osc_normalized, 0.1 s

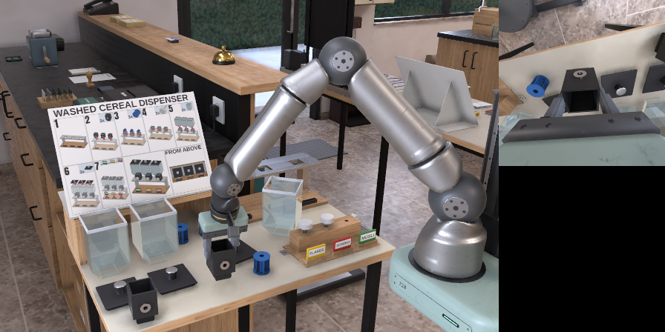R 440 -348 107, -3 -26 -97, 99 -11 0, 57. Base. Camera 922 714 809, -43 -82 -38, -88 47 0

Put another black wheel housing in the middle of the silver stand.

[-0.085, -0.094, 0.065, 0.000, 0.000, 0.000, 0.14, 0.000, 0.000, 0.000]
